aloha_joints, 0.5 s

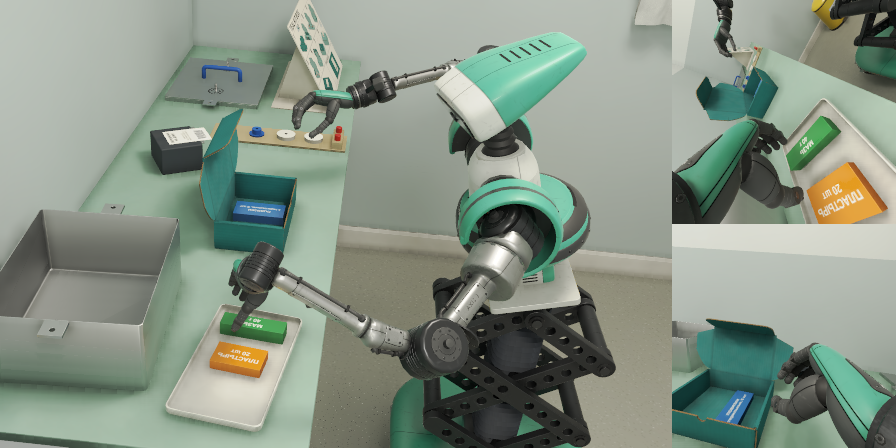R joints 55 106 -33 136 59 -19 81, 525 -232 1008, 44 55 -71, 88 -13 45, 25, tips 14 27 124, 21 67 125, 5 67 126, -12 68 122, -28 69 109. L joints 62 56 -17 82 98 -96 -88, 575 356 901, 38 -5 -92, 11 99 -1, 66, tips 15 -6 125, 21 -88 125, 4 -87 126, -13 -88 122, -27 -90 109. Torso joints 136. Base. Camera 387 1486 1814, 2 -85 -53, -99 -7 7
[1.088, 0.978, -0.292, 1.436, 1.712, -1.683, -1.544, 0.69, 0.015, -0.006, 0.125, 0.021, -0.088, 0.125, 0.004, -0.087, 0.126, -0.013, -0.088, 0.122, -0.027, -0.090, 0.109, 0.956, 1.845, -0.570, 2.369, 1.037, -0.337, 1.421, 0.26, 0.014, 0.027, 0.124, 0.021, 0.067, 0.125, 0.005, 0.067, 0.126, -0.012, 0.068, 0.122, -0.028, 0.069, 0.109, 0.136, 0.000, 0.000, 0.000]

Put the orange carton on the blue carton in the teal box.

[1.122, 1.008, -0.280, 1.249, 1.709, -1.771, -1.730, 0.69, 0.015, -0.006, 0.124, 0.021, -0.087, 0.125, 0.004, -0.087, 0.126, -0.013, -0.088, 0.122, -0.027, -0.090, 0.109, 0.956, 1.845, -0.570, 2.369, 1.037, -0.337, 1.421, 0.27, 0.014, 0.027, 0.124, 0.021, 0.067, 0.125, 0.005, 0.067, 0.126, -0.012, 0.068, 0.122, -0.028, 0.069, 0.110, 0.136, 0.000, 0.000, 0.000]
